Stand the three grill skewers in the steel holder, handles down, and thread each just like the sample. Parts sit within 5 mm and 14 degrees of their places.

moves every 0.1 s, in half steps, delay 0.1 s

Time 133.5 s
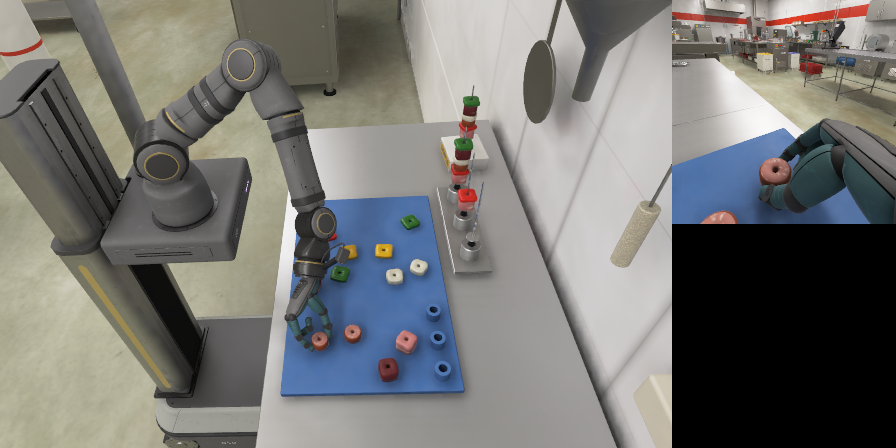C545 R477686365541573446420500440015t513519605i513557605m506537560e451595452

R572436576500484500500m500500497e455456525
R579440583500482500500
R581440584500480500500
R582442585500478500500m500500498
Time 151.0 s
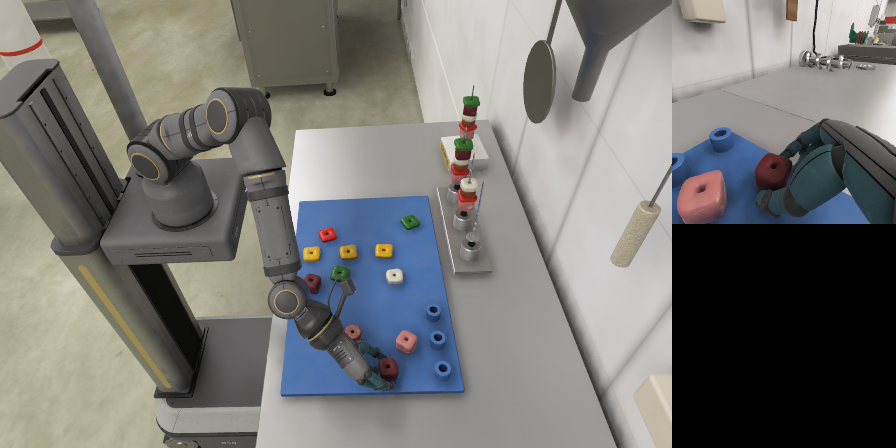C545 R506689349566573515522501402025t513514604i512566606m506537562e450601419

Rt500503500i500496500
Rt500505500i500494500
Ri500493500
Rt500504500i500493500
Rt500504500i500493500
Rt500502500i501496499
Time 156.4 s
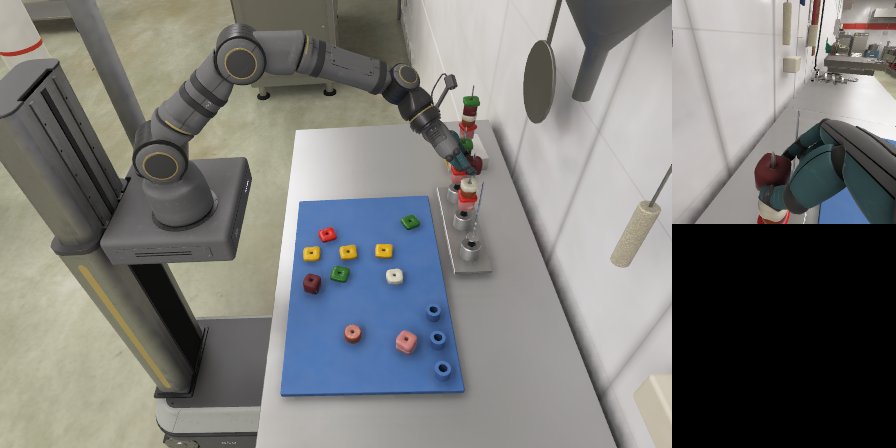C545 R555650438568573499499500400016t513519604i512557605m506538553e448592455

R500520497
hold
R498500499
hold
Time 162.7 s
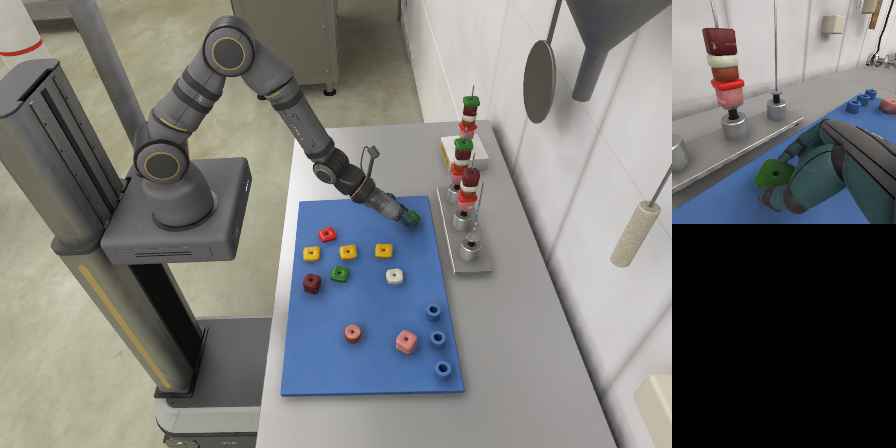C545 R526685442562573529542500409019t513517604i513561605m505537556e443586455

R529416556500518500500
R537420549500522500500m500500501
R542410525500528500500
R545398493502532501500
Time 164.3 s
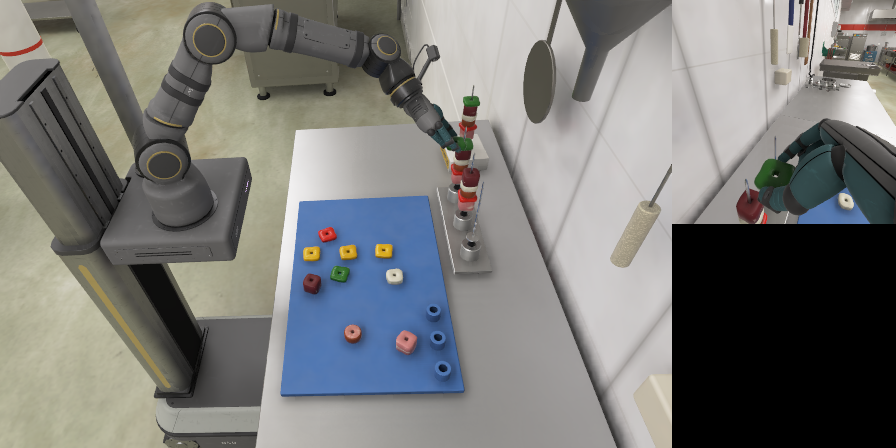C545 R545634438568573499498500400020t513517604i513562606m505537557e436581456

R532502496
R551506496
R555512497
R545516496t501507499i500494499
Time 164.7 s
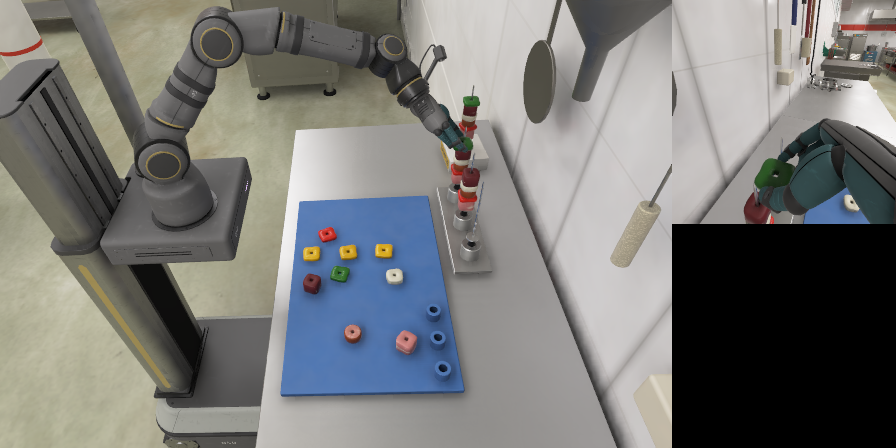C545 R550634438568573499498500400020t513517604i513562605m505537557e440584456

R525518498t501508499i500493499m500500499
R510522498t501507499i500494499
R501526498t501506499i501495499
R498542499
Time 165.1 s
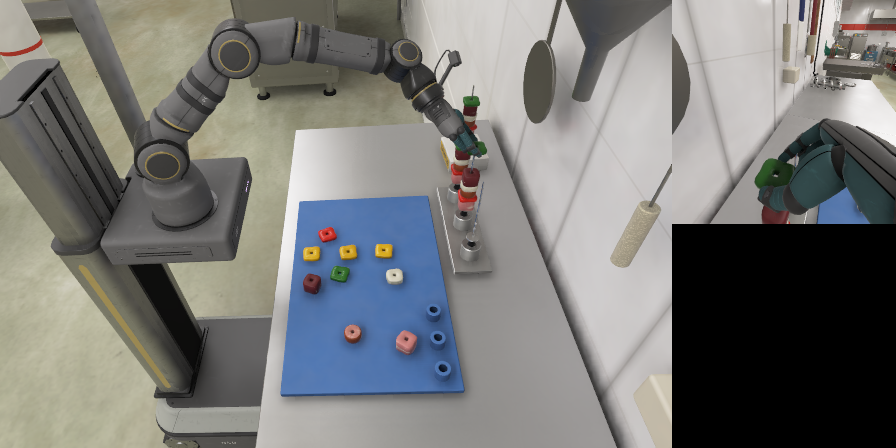C545 R556637438568573499498500400019t513518604i512562605m505537556e446589456

R500562500m500500501e510516516
R500568500
R500554497
R500532497
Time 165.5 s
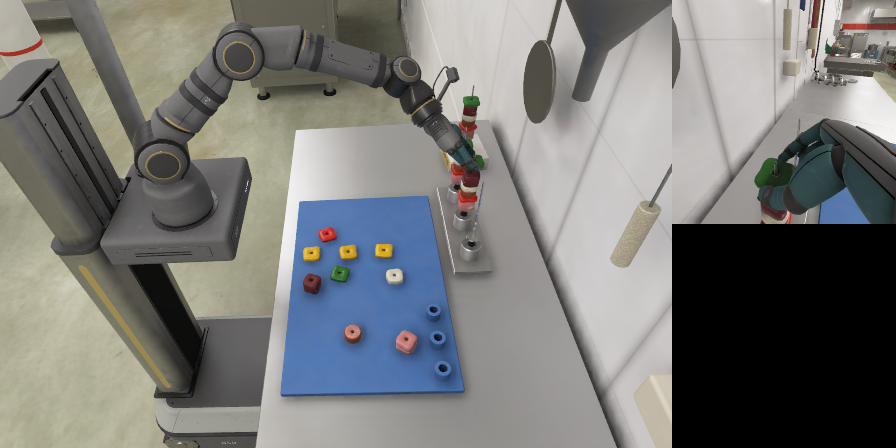C545 R556647438568573499498500400019t513518604i513562605m505537557e447592458

hold
hold
hold
R498500499t500504500i500496500
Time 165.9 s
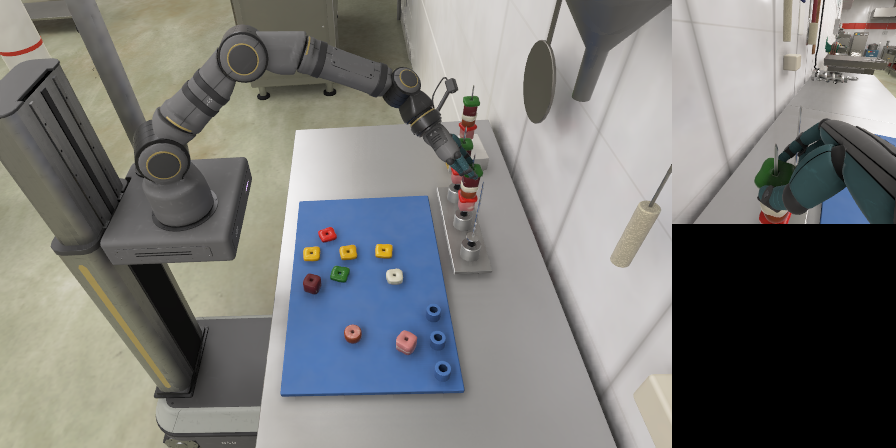C545 R556651438568573499499500400019t513518604i513562605m505537557e448593459

Rt500501500i500499500
Rt500499500i500501500
Rt500499500i500501500
Rt500498500i500502500
Rt500498500i500502500
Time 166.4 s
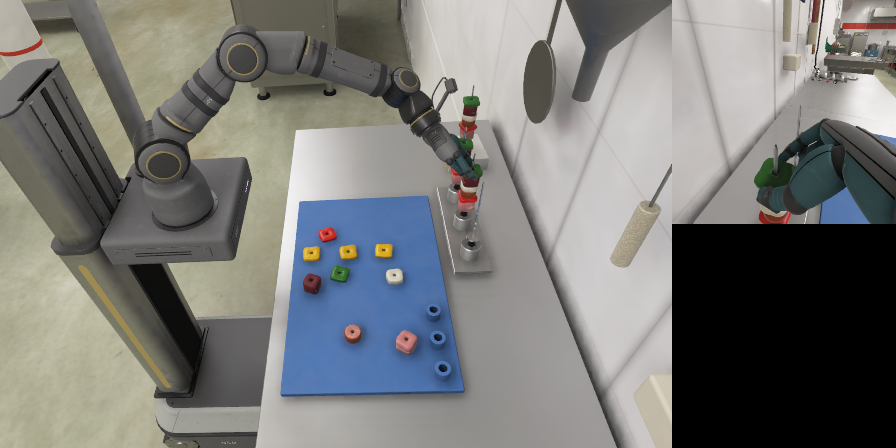C545 R555651438568573499499500400022t514516605i513564605m505537557e448593459

R498500499t500496500i500503500
R494500498m500500501
R473496498m500500503
R448496493500502500500t499498500m500500504
R428504471500510500500m500500504
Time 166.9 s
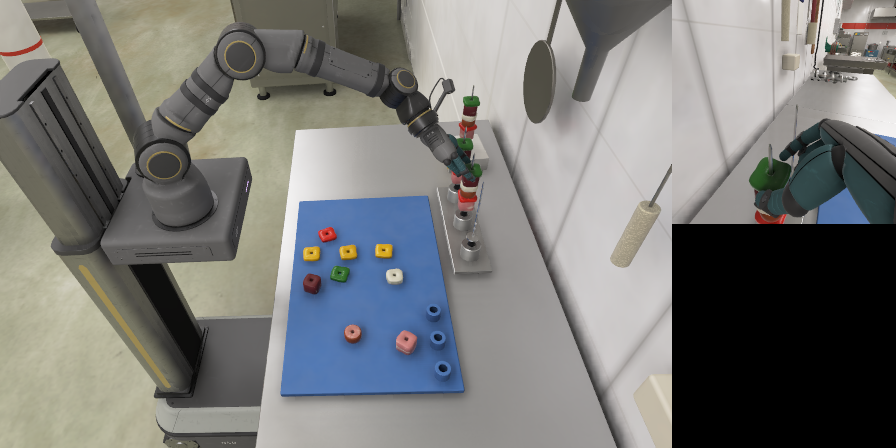C545 R553651438568573499499500400027t513512605i513567605m505537559e447592459

R422518444500520500500
R426532417500528500500
R432538404500534500500
R439542396500534500500
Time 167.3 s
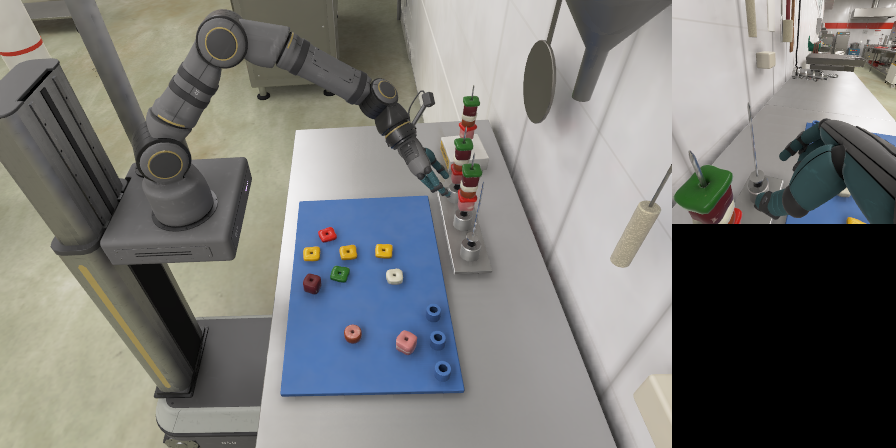C545 R540654428568573491487500401028t513511605i513567605m505537562e441585459

R441544393500534500500e509506492
R441546393500530503500e512508492
R441544393500528503500
R441544393500526500500
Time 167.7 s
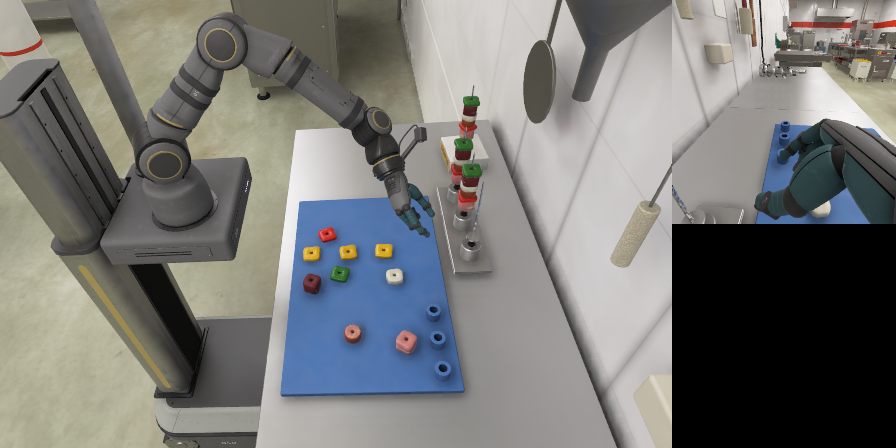C545 R529662409565573478468500405028t513511605i513567605m505537562e442586457

R441544393500524500500
R440544394500522500500
R441544393500520500500
R441544393500518500500
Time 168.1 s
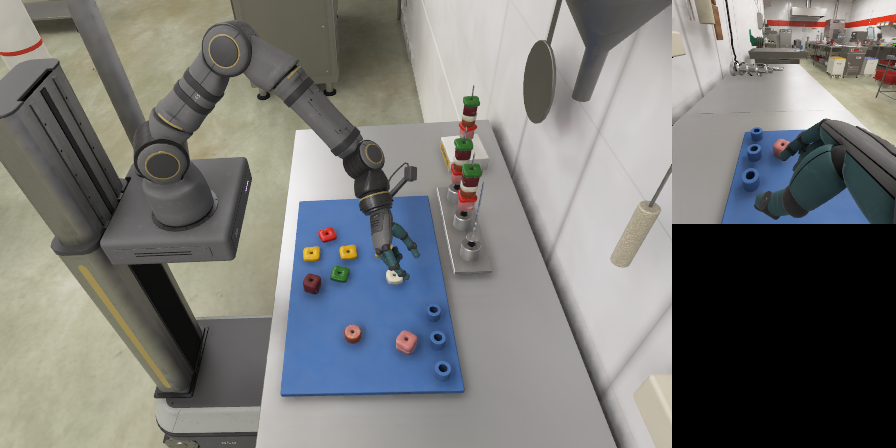C545 R519670390561573469454500411028t513511605i513567605m505537562e445588454

R442542396500516500500
R448536409500514500500e524526481
R458530428500510500500
R476518457
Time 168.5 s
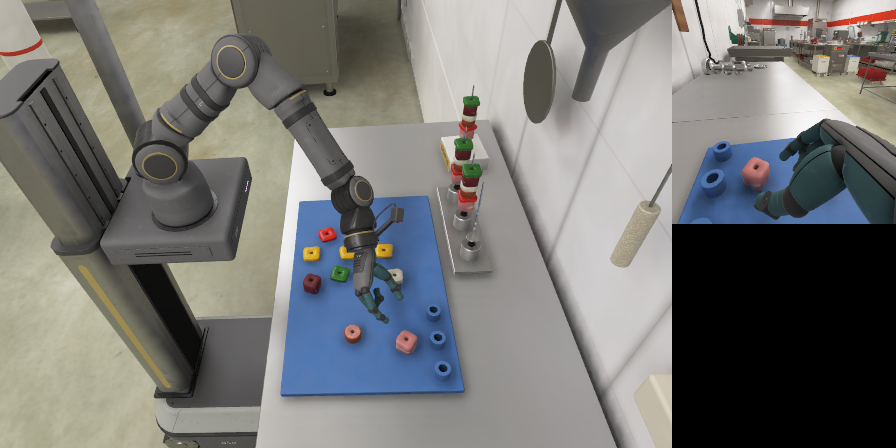C545 R509677372558573463446501416028t513511605i513567605m505537562e449592449

hold
hold
hold
hold
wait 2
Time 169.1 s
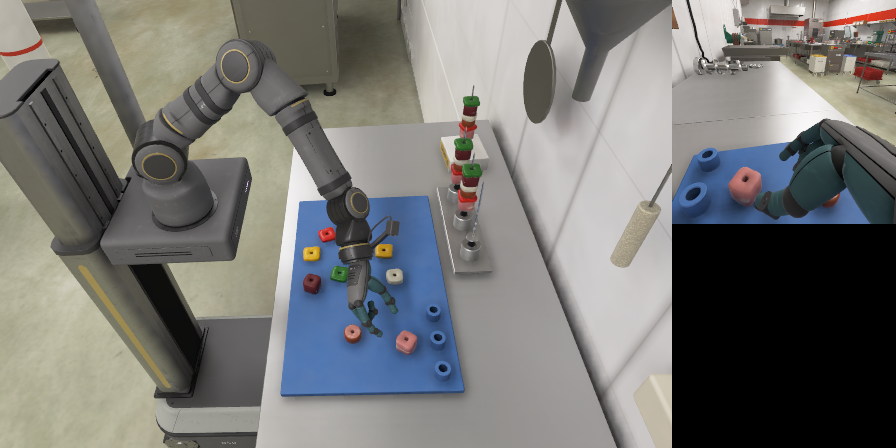C545 R507679368558573463445500416028t513511605i513567605m505537562e451594448

R502500501
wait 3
R516510490499504502500t500502500i500498500
R530520480499506502500t500505500i500496500
R539534473500506503500t500502500i500498500
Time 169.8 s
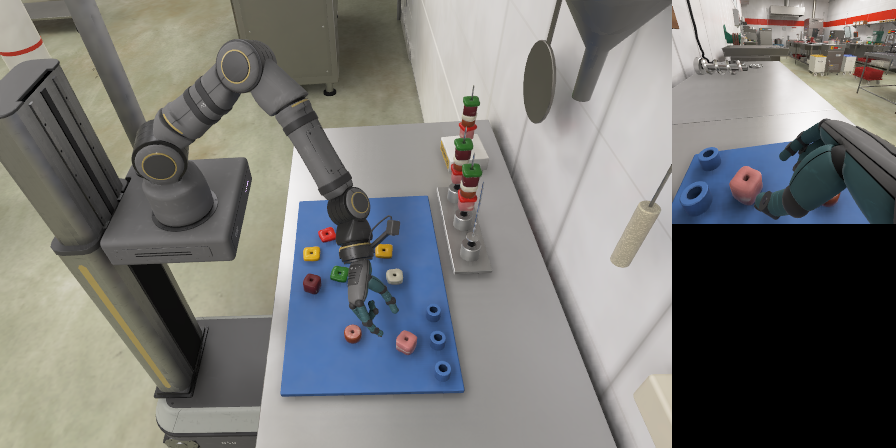C545 R508679368557573462445500417028t513511605i513567605m505537562e451594448

R538540474502506501500
R530540480
R519536487
R509524492
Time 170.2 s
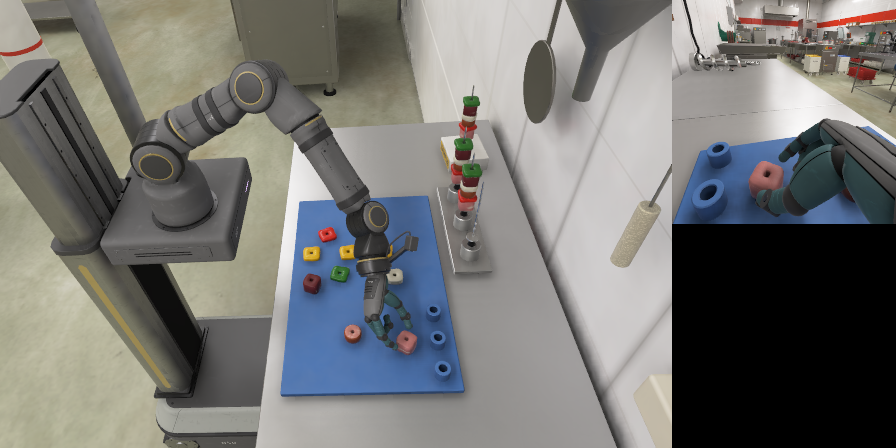C545 R514686364555574460442500419024t513514605i513565606m505537562e456602443

hold
hold
hold
Rt500503500i500497500
Rt500505500i500495500
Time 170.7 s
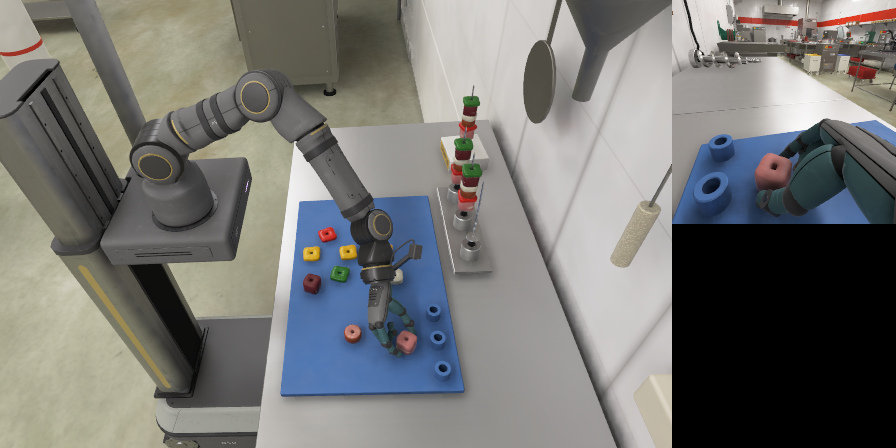C545 R516689363555573460442500419024t513514605i513565606m505537562e458605442

Ri500495500
Rt500505500i500494500
Rt500505500i500494500
Rt500502499i500497499
Rt500506498i500494498m500500499
Rt501509498i501492498m500500497
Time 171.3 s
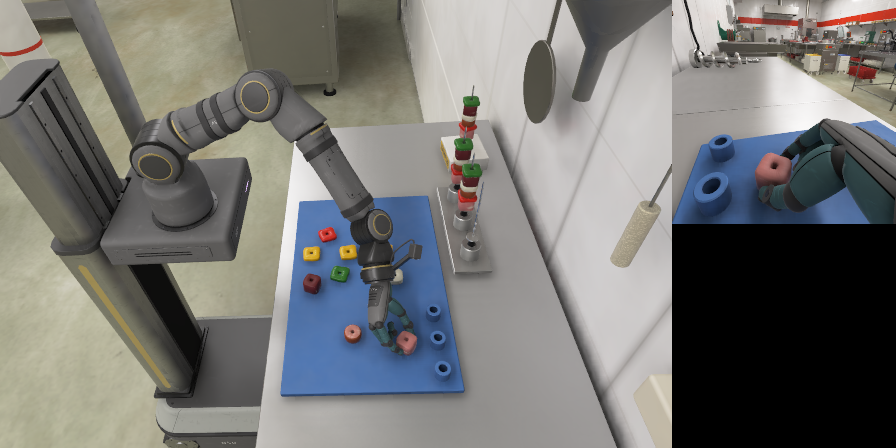C545 R516689363555573460442500419017t513518605i513559606m505537562e458605442

R500494500
R500470506m500500497
R501442514m500500497
R504422542500498500500i501492498
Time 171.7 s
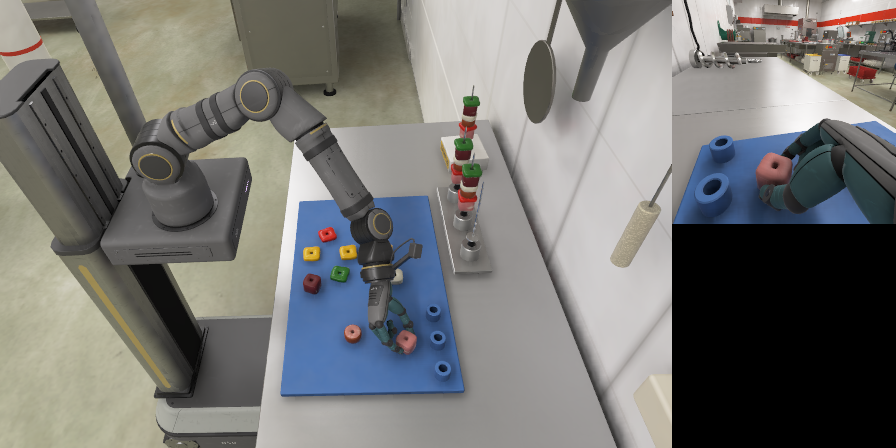C545 R516687363555573460442500419016t513519604i513559605m505537559e457604442

R509414570500494500500m500500497
R522412589500486500500e452438541
R533414594500480500500
R546414591500474500500t500508499m500500498
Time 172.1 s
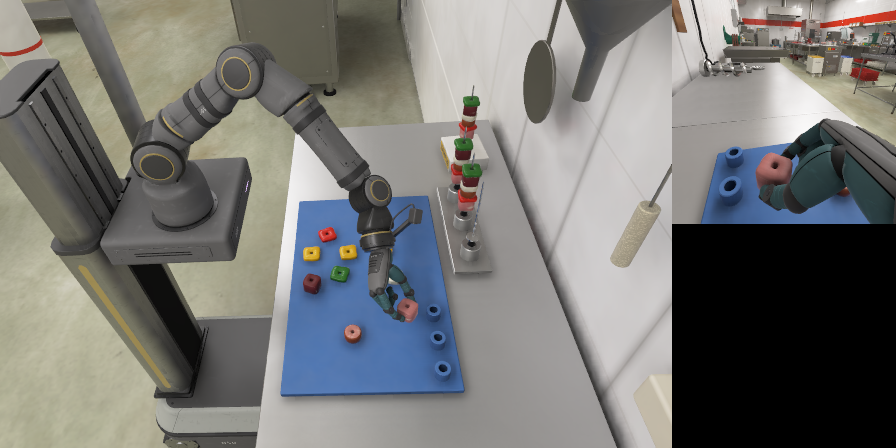C545 R517673373557573462445500417016t513519604i513558605m505537556e450593446

R551414588500470500500
R554414585500466500500
R555414583500466500500t500508498m500501499
R558416583500464500500
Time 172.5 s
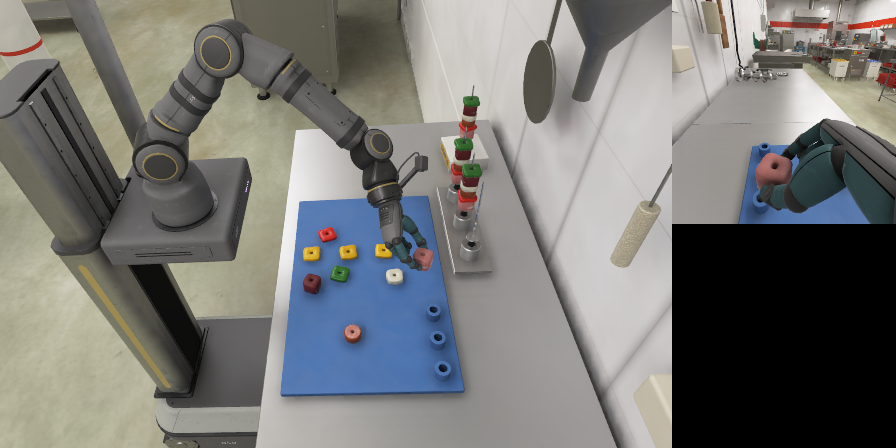C545 R526658390562573472460500408016t513519605i513558605m505537554e442585450

R562416581500464500500
R563416580500462500500
R563416577500462500500
R554426566500466500500
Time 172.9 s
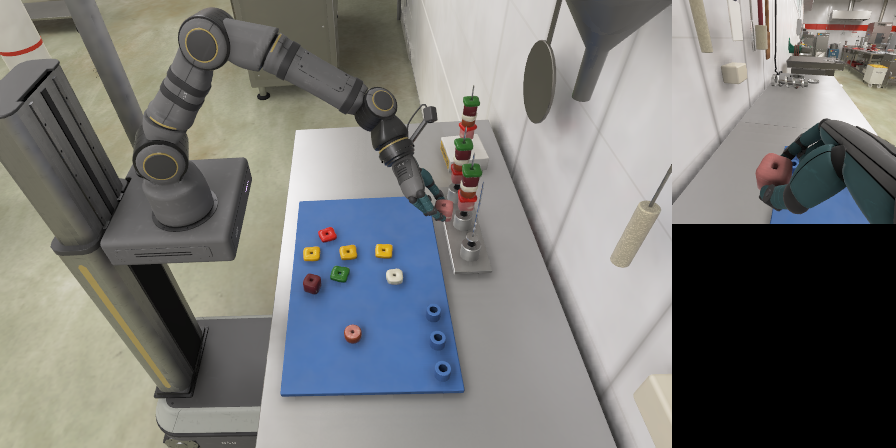C545 R536643405566574486480500402016t512519604i513558605m505538553e437581450

R544440553501474498500
R527464533501484498500
hold
hold
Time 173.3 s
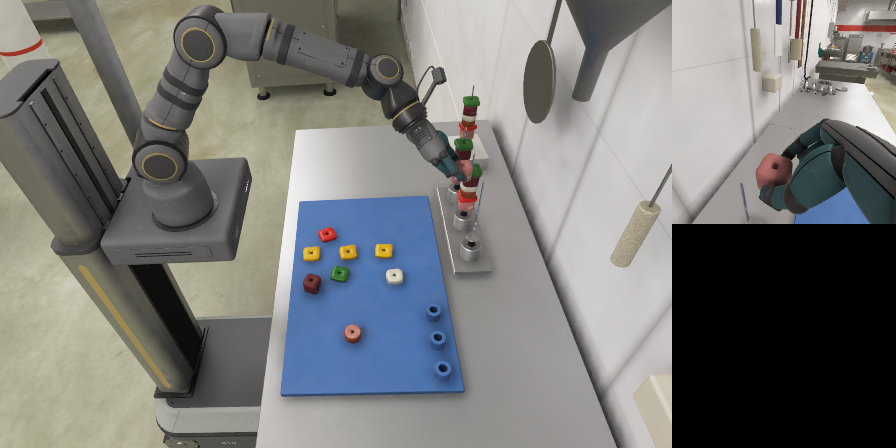C545 R544632416568573498497500400016t512519604i513558605m505538553e436580449

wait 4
R500500497
hold
hold
R521502497
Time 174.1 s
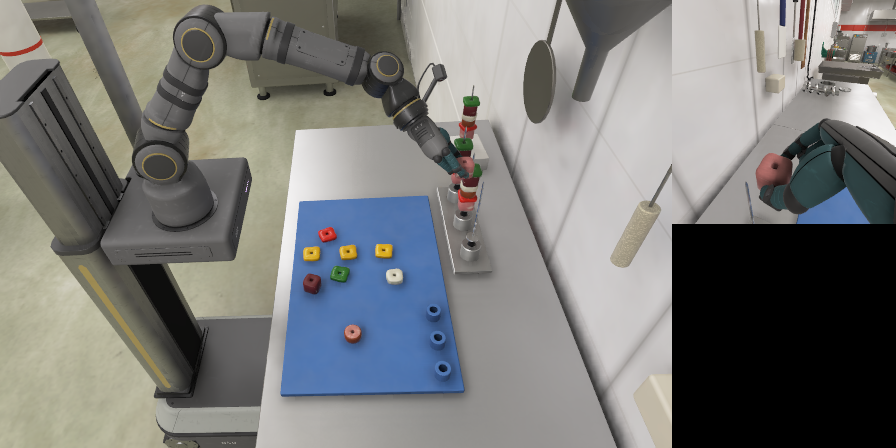C545 R545632416568573499498500400016t512519604i513558605m505538553e436580449

R541504495
R556510495
R554514495
R537518497
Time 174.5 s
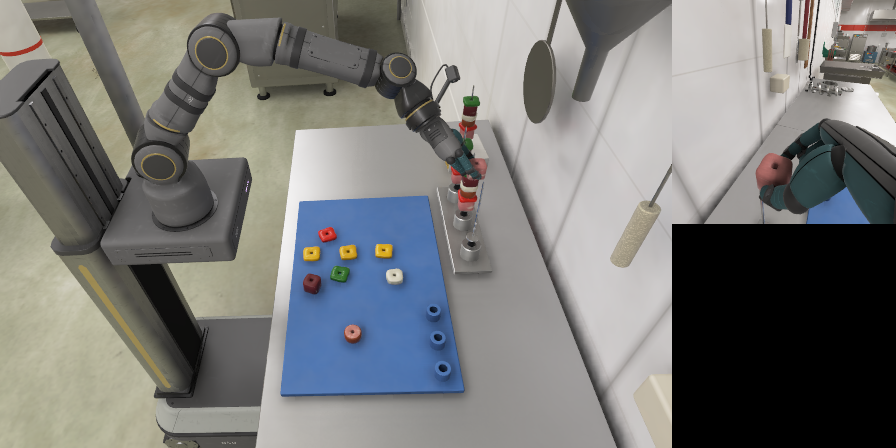C545 R552633416568573499498500400016t512519604i513558605m505538553e440583448

R517520496
R504524498
R498532499
R500552500e511512515
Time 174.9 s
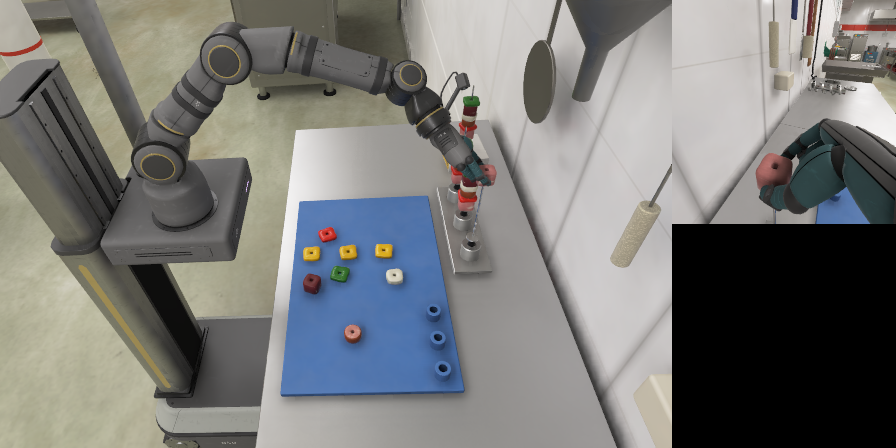C545 R555637415568573499498500400016t512519604i513558605m505538553e445587448

R500572500
R500586500
R498592499
R500592497
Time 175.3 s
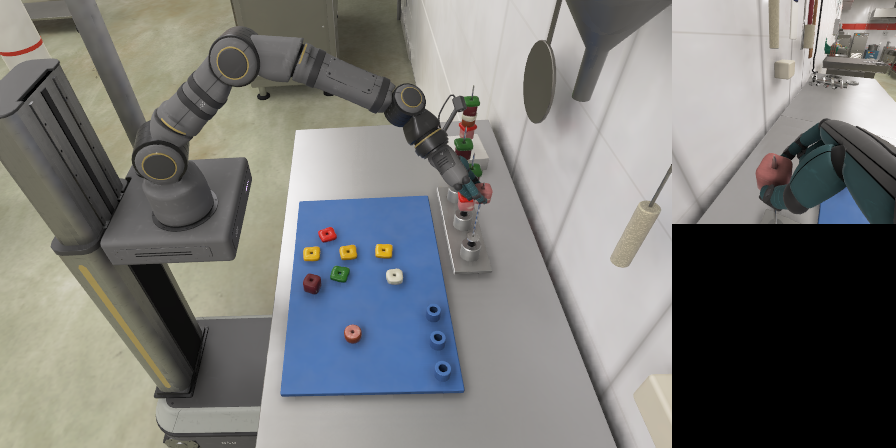C545 R555649415568573499498500400016t512519604i513558605m505538553e447590450

R500592497
R500592497
R498588499
R498568499e520536520
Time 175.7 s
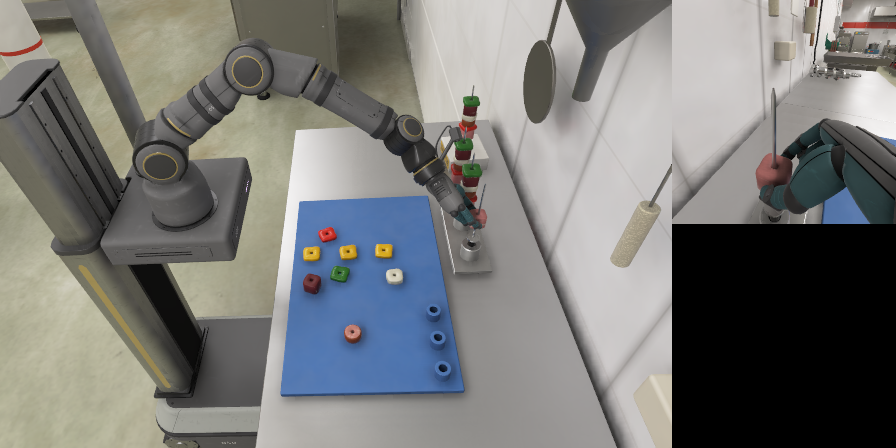C545 R555666415568573499498500400016t512519604i513558605m505538553e452596453

R498544499
hold
Rt502508499m500500499
hold
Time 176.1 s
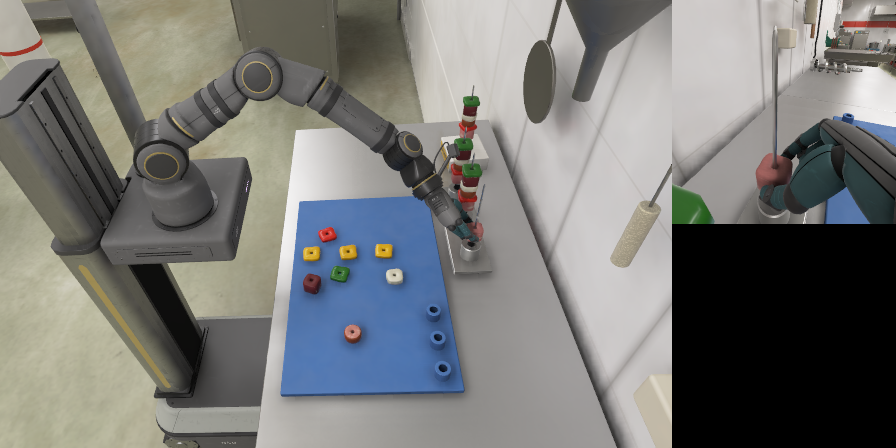C545 R555674415568573499499500400016t512519604i513558605m505538553e455601455

R500500500
hold
Rt500506499i500495499
Rt500502500i500498500
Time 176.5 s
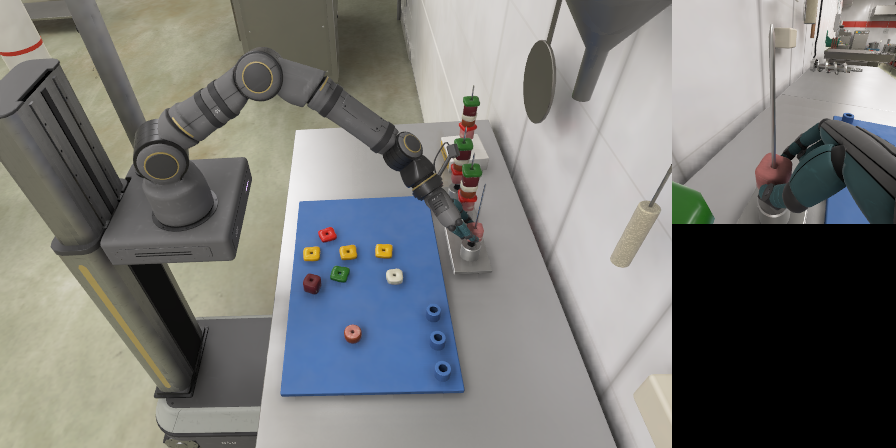C545 R555674415568573499499500400016t514519605i513558605m505538552e455602455

R500500497t500499500i500501500
Rt500499500
Rt500498500i500502500
Rt500498500i500502500
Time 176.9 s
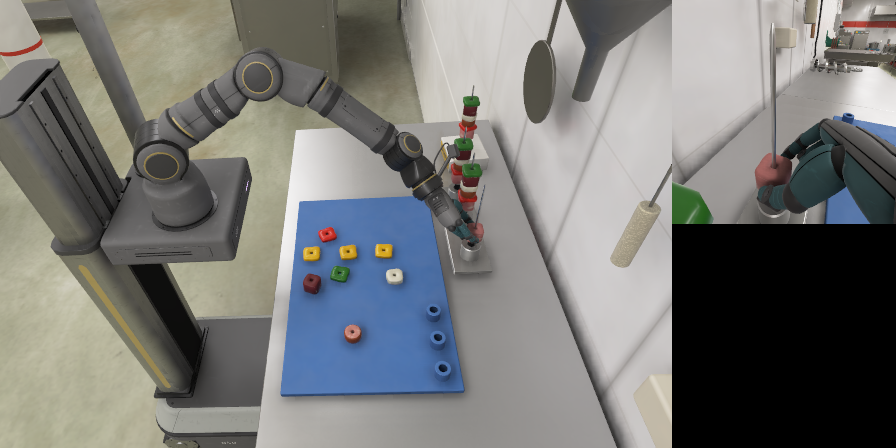C545 R555674415568573499499500400019t514517605i513560605m505538552e455602455

Rt500494500i500506500m500500502
R498500499t499494500i500507500m500499505
R493500499
R470496501m500500505
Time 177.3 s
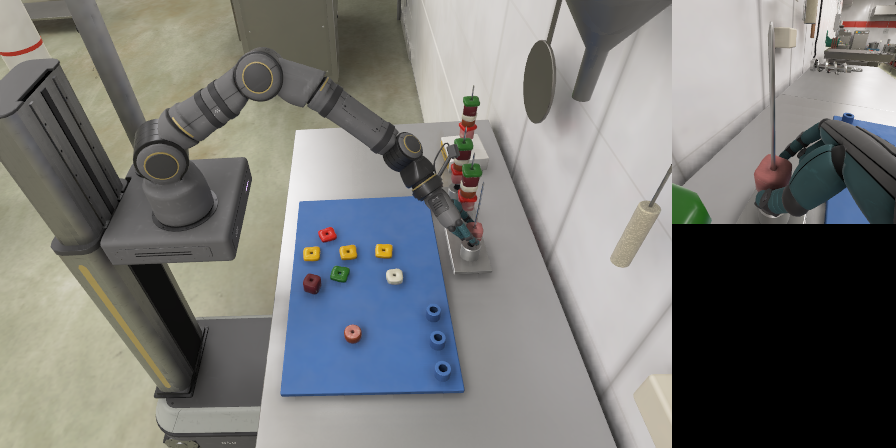C545 R555674415568573499498500400027t513512605i513566605m505537555e455602455

R445492503500504500500m500500505
R417494514500514500500m500500505
R403500525500526500500
R399506535500536500500
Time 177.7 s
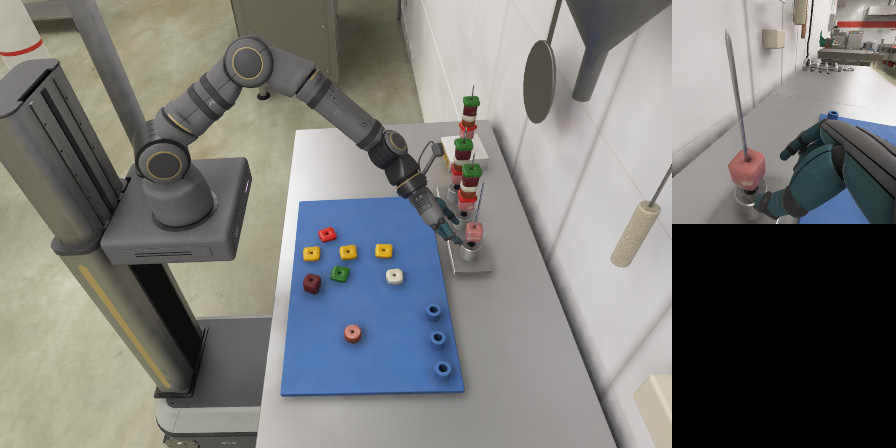C545 R545673416568573496494500400029t513511605i513567605m505537561e451597459

R401510540499542502500e465478541
R404512542499546502500e471486538
R404512542500548503500e474490533
R406512543502548501500
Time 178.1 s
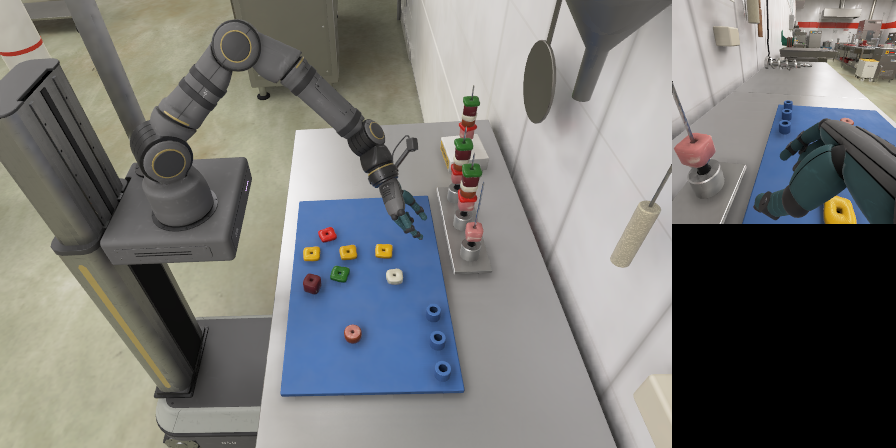C545 R527675423565573479470500405029t513511605i513567605m505537562e444592467

R406512543502548501500
R406512543500548500500
R406512543499548502500
R407512545499548502500
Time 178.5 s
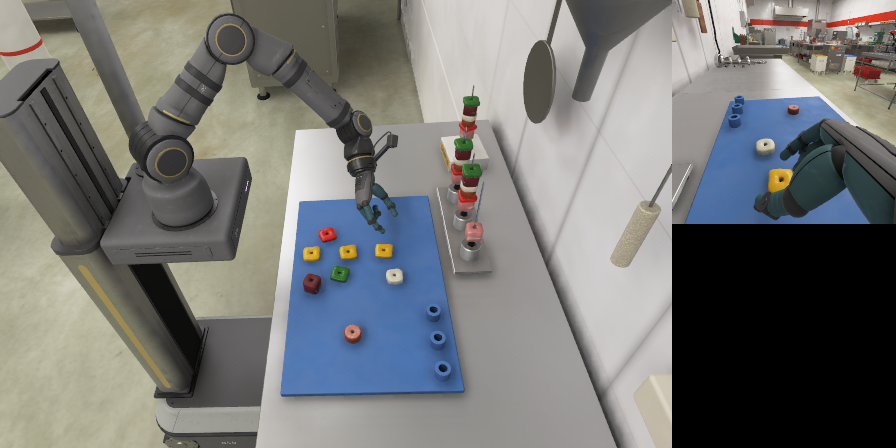C545 R511677430557573462445500417029t513511605i513567605m505537562e440590471

R409512543500548503500
R407512542502548501500
R407512542502548501500
R407512542502548501500
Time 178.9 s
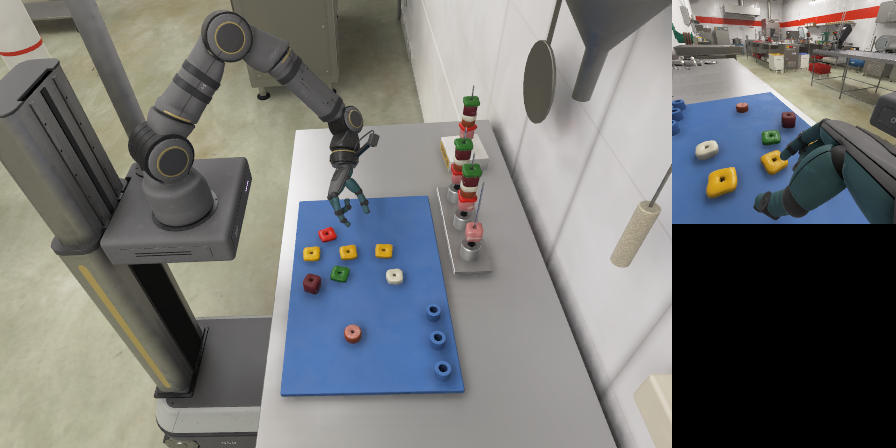C545 R494679437544573448424500435029t513511605i513567605m505537562e438590473

R410512542500546503500e501498493
R422510536500540503500e507496482
R439508529500532500500e511496478
R463504516500522500500
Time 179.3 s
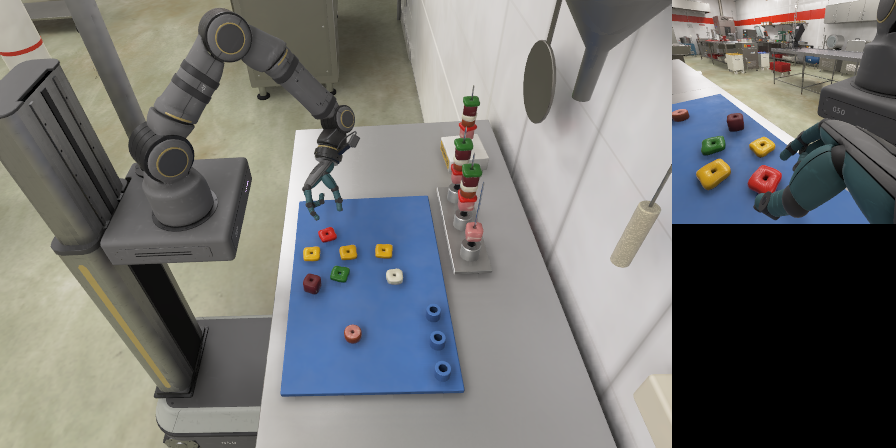C545 R478681443529573438410500457029t513511605i513567605m505537562e438590473

hold
hold
hold
hold
R507510482502500501500e512504489
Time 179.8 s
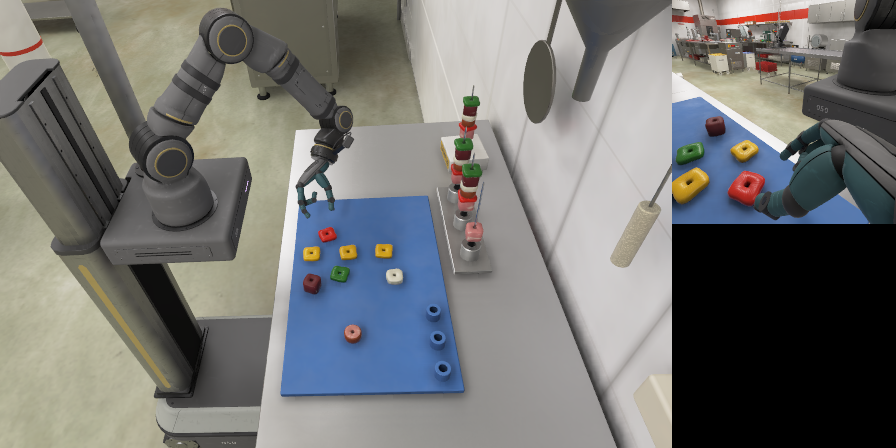C545 R475681445525573436407500464029t513511605i513567605m505537562e439589471

R513522466e522510480
R516534456e531518479
R516540459e529522488
R513540469
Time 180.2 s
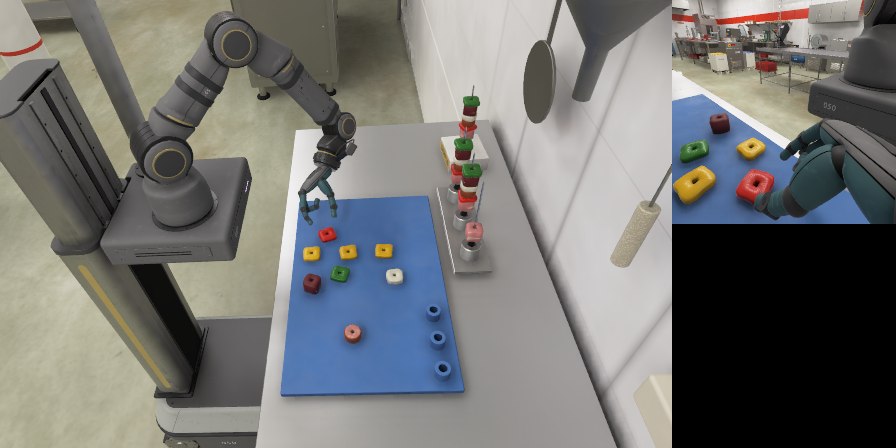C545 R477684440524573437407500464029t513511605i513567605m505537562e442591469

R508536478
R503524487
R502510494
hold
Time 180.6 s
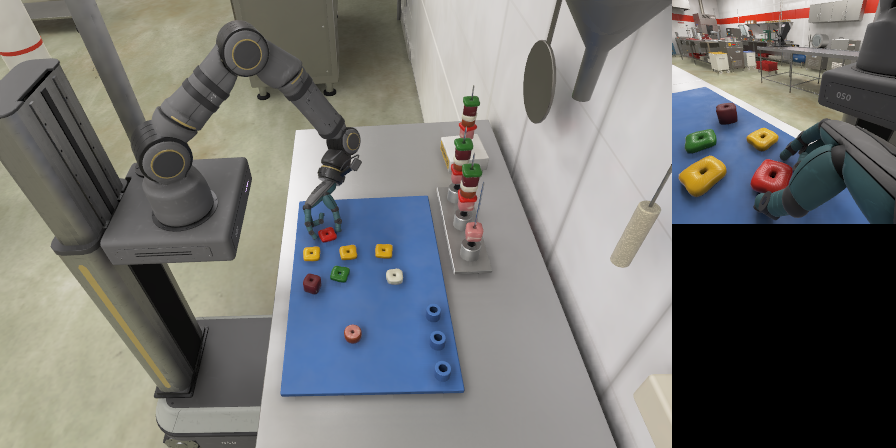C545 R478690436524573436407500464029t513511605i513567605m505537562e446595468

hold
Rt499503500i500497500
Rt499505500i500495500
hold
Ri500495500
Rt499505500i500495500
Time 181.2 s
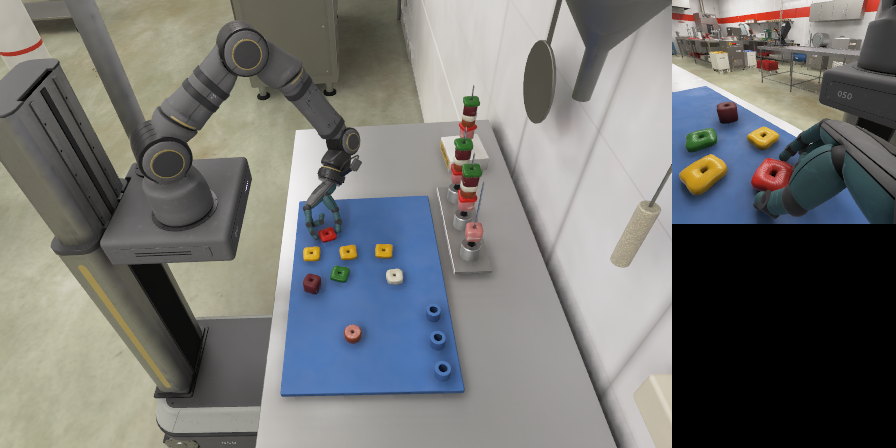C545 R478690436525573437407500463027t514512605i513565605m505537562e446595468

Ri500495500
Ri500495500
Rt499506500i500495500
Ri500494500
Rt499502499i500498499
Rt499505499i500494499
Rt499510498i501490498m500500497
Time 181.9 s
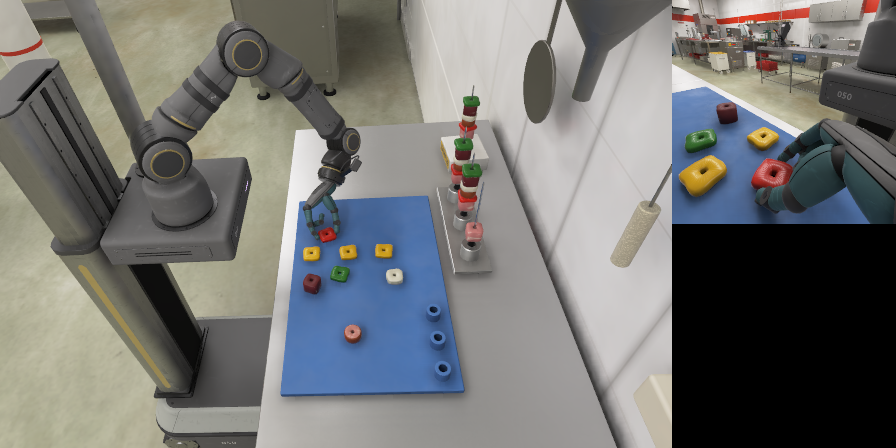C545 R478690436525573436407500464022t514515605i513562606m505537562e446595468

Rt499511498i501488498
hold
R501500498t499511498m500500497
R501498498
R501494498m500500497
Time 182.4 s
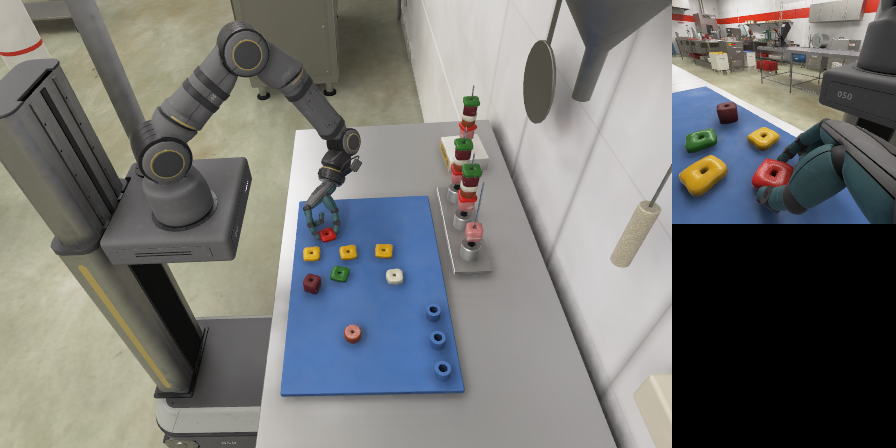C545 R478690436525573437407500464020t514517605i513560605m505537559e446595468

R504470498t500508498i501491498m500500497
R512446495500494500500t500505499i500494499
R534432487500482500500t501504499i501495499
R558432478500470500500m500500501
